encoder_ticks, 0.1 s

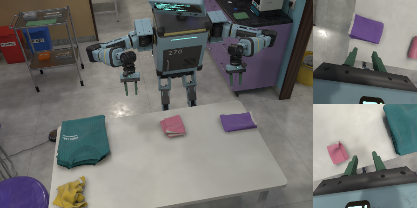R joints 86 78 -54 126 77 -90 51, 437 -384 1071, 37 -4 -93, -11 -99 0, 44. L joints 102 62 -79 131 72 -88 67, 434 258 1027, 34 0 -94, -2 -100 0, 44. Torso joints 468. Base. Camera 1837 -427 2172, -75 10 -65, 17 98 -5
3023,2936,1436,3476,2924,1023,2623,44,3208,2749,1147,3533,2872,1043,2810,44,468,0,0,2048

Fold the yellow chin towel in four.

3022,2937,1435,3475,2924,1024,2622,44,3208,2747,1147,3532,2872,1042,2811,44,468,4,-10,2048
